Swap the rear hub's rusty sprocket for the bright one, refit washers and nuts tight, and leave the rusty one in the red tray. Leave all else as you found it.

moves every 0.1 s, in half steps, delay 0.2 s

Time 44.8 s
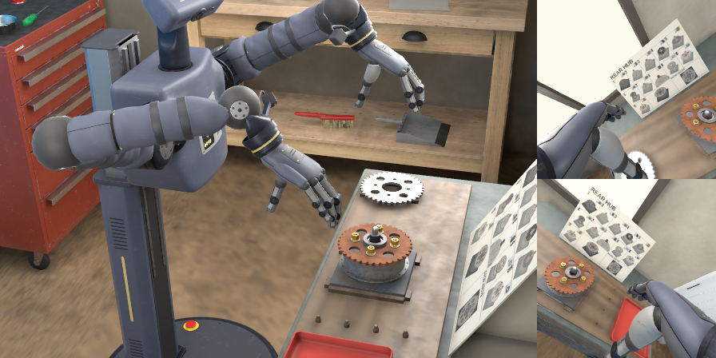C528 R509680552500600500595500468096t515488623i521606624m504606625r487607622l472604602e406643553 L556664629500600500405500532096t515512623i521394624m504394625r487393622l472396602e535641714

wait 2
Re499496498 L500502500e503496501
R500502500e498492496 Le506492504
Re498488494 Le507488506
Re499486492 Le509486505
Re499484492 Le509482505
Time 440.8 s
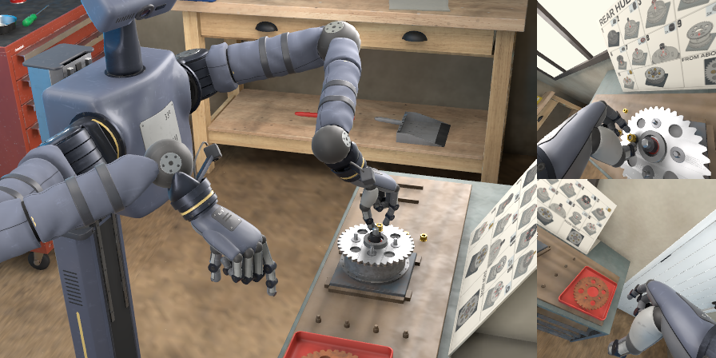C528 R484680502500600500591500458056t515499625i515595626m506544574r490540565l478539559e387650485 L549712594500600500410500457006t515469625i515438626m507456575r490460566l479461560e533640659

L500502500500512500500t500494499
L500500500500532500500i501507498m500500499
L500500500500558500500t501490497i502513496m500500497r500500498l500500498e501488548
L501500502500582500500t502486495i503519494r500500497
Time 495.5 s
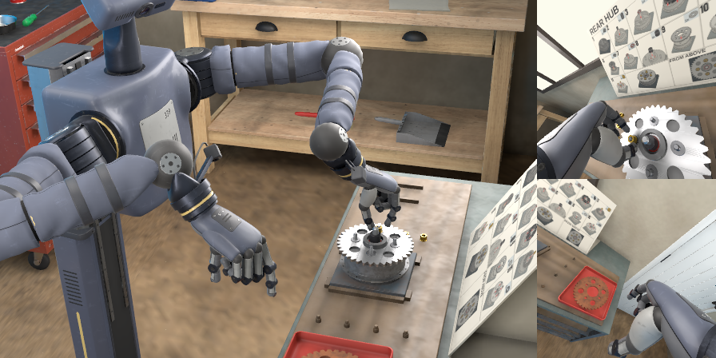C528 R484680502500600500591500458056t515499625i515595626m506544574r490540565l478539559e386649485 L549713593500600500408500461010t515471624i515435625m506457574r490459566l479461560e535651663

hold
L500500500502500499500
hold
hold
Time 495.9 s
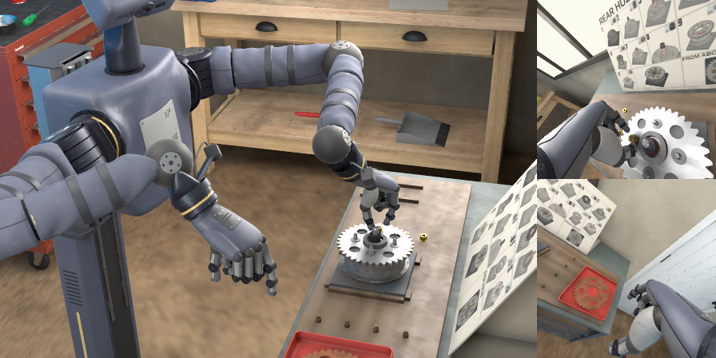C528 R484680502500600500591500458056t515499625i515595626m506544574r490540565l478539559e386649485 L549713594500600500410500457010t515471624i515435625m506457574r490459566l479461560e535651662

L500506500t500496500i501505500
L498512501
L498510501500502500500t500496500i501506500
Lt499496500i500505500
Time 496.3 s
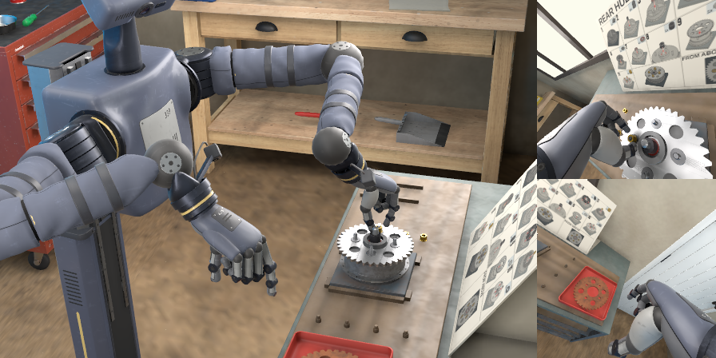C528 R484680502500600500591500458056t515499625i515595626m506544574r490540565l478539559e386649485 L549714594500600501410500457005t515468624i516439626m506457574r490459566l479461560e535652661

Lt499496500i500505500
L500500500498504501500t501495499i501506498
L500500500500514500500t502483493i503519492m500500498r500500498l500500498
L500500500500528500500t504471486i506530484m500500497r500500497l501500497
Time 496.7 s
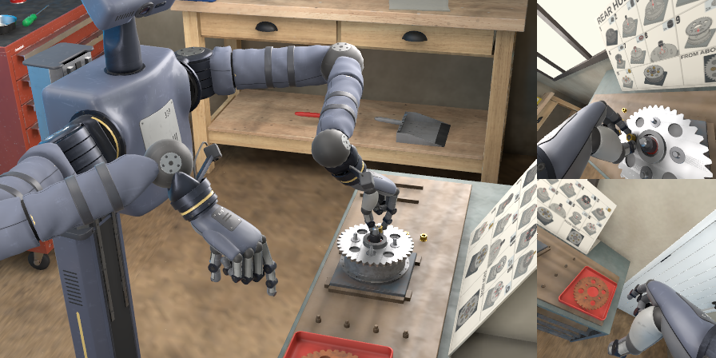C528 R484680502500600500591500458056t515499625i515595626m506544574r490540565l478539559e386649485 L549714594500600500409500458002t515466625i516441626m506457574r490459566l479461560e535652662

L500500500500544500500t504467484i507532482e500484537
L500498500498558501500i507532482m500500497r500500497l501499497
L500498500498562501500m500500497r500500497
L499498498500562500500t500468484m500500497l500500498
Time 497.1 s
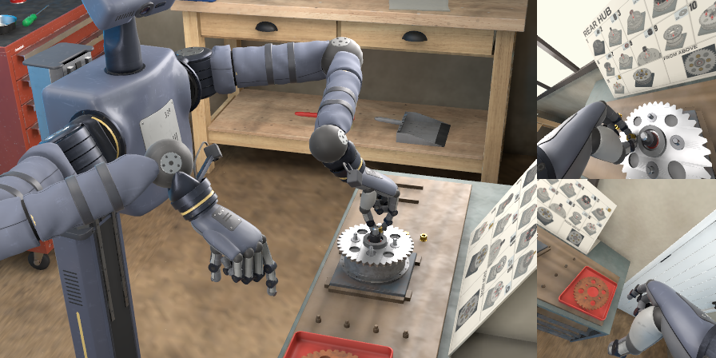C528 R484680502500600500591500458056t515499625i515595626m506544574r490540565l478539559e386649485 L549715594500600501401500488000t519465624i516443625m506456571r490460563l479461557e535650669

L498498496500552500500t497468484m500500497r500500497l500500498
L498498496498536501500
L498498496497520499500t494469485i507533482m500500497r500499497l500499498
hold
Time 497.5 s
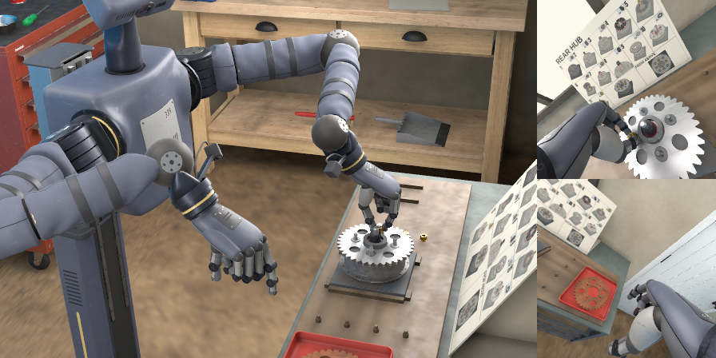C528 R484680502500600500591500458056t515499625i515595626m506544574r490540565l478539559e386649485 L549715594500600501404500527000t523464624i516443625m506456567r490460559l479460554e534650679

Lt493469485m500500497r500499498l500499498
hold
Lt496477490i505526487
L497492497t498492498i502509497m500500501l500500501e499488498
L497486497t500501500i500499500r500500501
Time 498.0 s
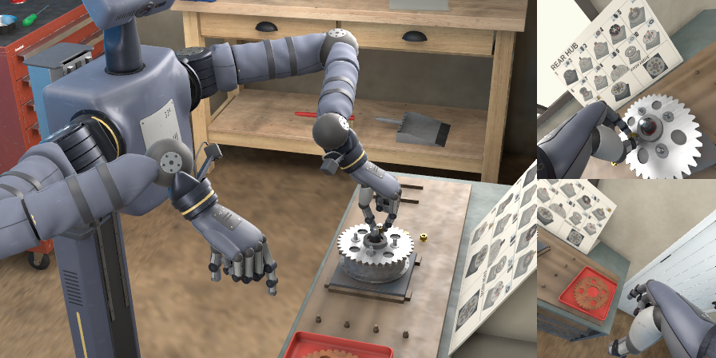C528 R484680502500600500591500458056t515499625i515595626m506544574r490540565l478539559e386649485 L549714594501600500404500528000t523464624i516443625m506456564r491459557l478459552e534651681

Lt500502500i500498500
L497490497501496502500t500503500i500498500
L498498501501480502500t500505500i499496500
L501502502500460500500t496505500i499495499m500501503r500501503l500500502
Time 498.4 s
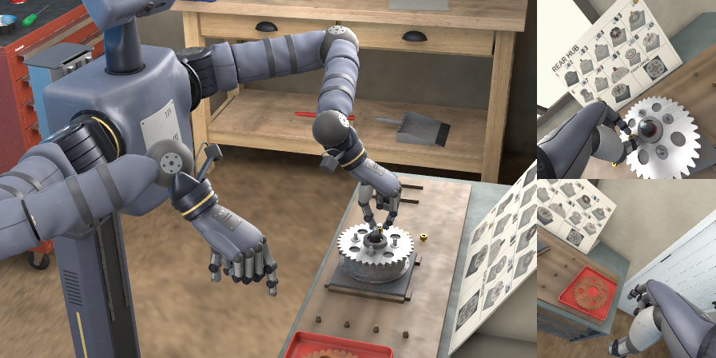C528 R483680502500600500591499458056t515499625i515595626m506544574r490540565l478539559e386649485 L549712594500600500403500526004t523466624i516439626m506456565r491459558l478459553e534648680

L502502499500442500500t494504500m500501505r500502503
L502500499500430500500i500498500m500500504r500501506l501502504e504506433
L500500500502434499500t496501501m500499504
L498500501502446499500m500499503l500500503
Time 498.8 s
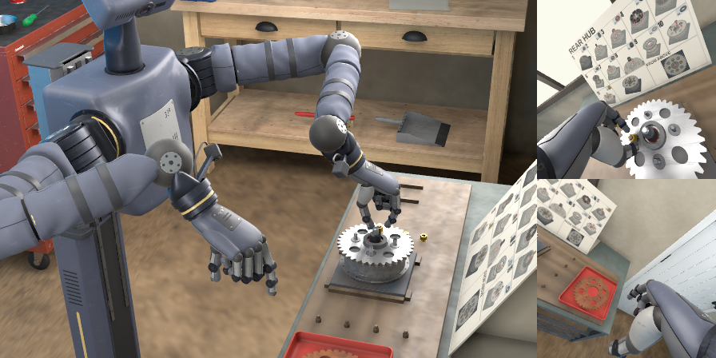C528 R484680502500600500591500458056t515499625i515595626m506544574r490540565l478539559e386648485 L549713594500600500401500488010t518471624i515435625m506457570r491460561l478460555e535650670

L498500501500462500500m500500502r499500502l500500502
L500500500500476500500t499500500m500500502l500500502
L501500502500488500500e498494486
L500500500500496500500m500500502r500500501
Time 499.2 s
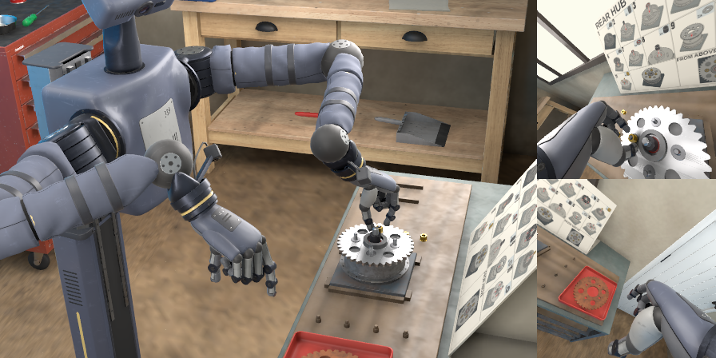C528 R484680502500600500591500458056t515499625i515595626m506544574r490540565l478539559e386648485 L549713594500600500409500458011t515471625i515435625m506456572r490460565l479461558e535652662

Ll500500501
hold
hold
L500494500
L500488500
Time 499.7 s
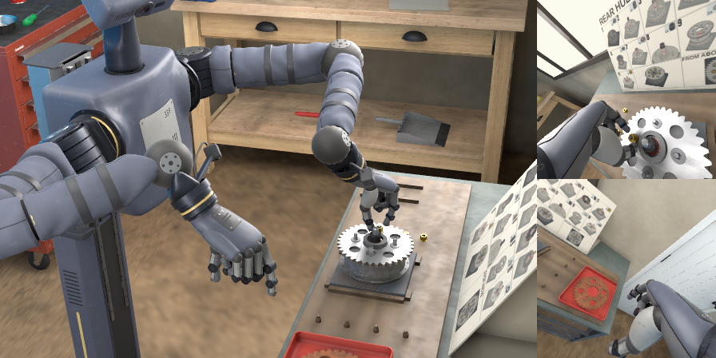C528 R484680502500600500591500458056t515499625i515595626m506544574r490540565l478539559e386648485 L549713594500600500410500457011t515471625i515435625m507456574r490460566l478461560e535651662

L501476502e497476499
L502466506500502500500e495458504
L507460521500506500500e496460526
L513464540500510500500
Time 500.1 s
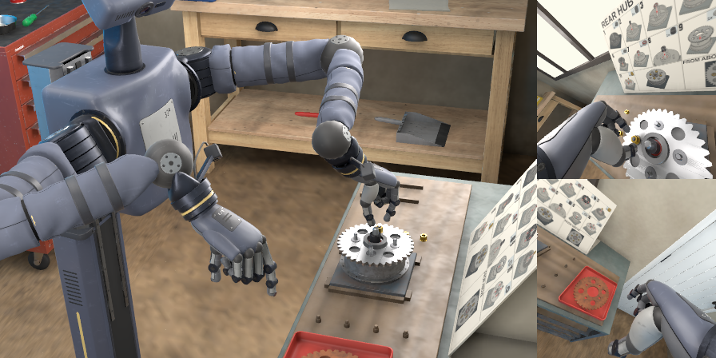C528 R484680502500600500591500458056t515499625i515595626m506544574r490540565l478539559e386649485 L549708594500600500410500457011t515471625i515435625m507456574r490460566l478461560e534646662

L520482559500512500500
L525504570500516500500
L526530572500518500500
L523550564500520500500
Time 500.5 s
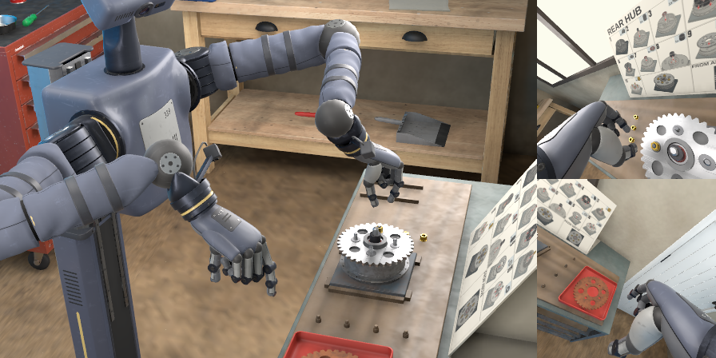C528 R484680502500600500591500458056t515499625i515595626m506544574r490540565l478539559e386649485 L553704606500600500406500466011t515471625i515435625m507456574r490460566l478461560e534643677

L517572551500520500500
L515584539500518500500
L508582525500516500500
L505570513500512500500
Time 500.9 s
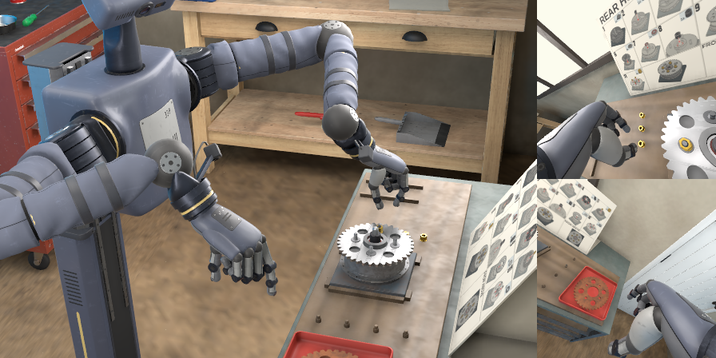C528 R484680502500600500591500458056t515499625i515595626m506544574r490540565l478539559e386649485 L557721618500600500402500481011t515471625i515435625m507456574r490460566l478461560e531651691

L502548504
L499526503
hold
L500502500
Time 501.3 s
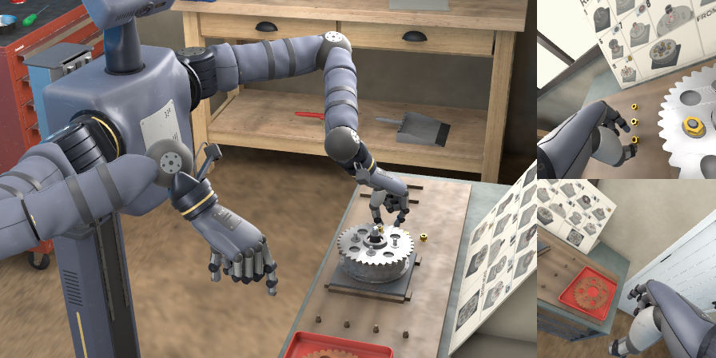C528 R484680502500600500591500458056t515499625i515595626m506544574r490540565l478539559e386649485 L558729619500600500401500485011t515471625i515435625m507456574r490460566l478461560e531656692

hold
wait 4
L499498498
hold
hold
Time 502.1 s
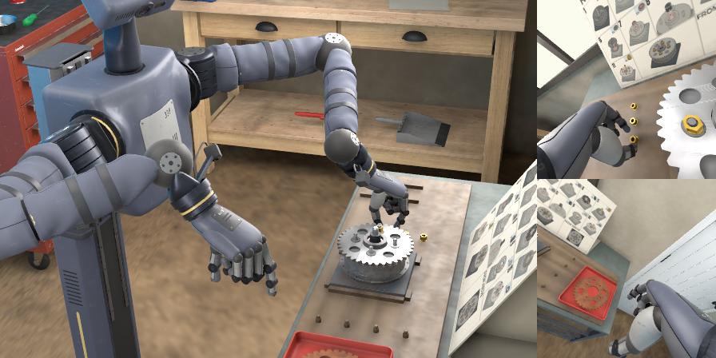C528 R484680502500600500591500458056t515499625i515595626m506544574r490540565l478539559e386649485 L558730619500600500401500485011t515471625i515435625m507456574r490460566l478461560e531657692

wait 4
L498504501
L498508501
L501514502
L501516502500498500500
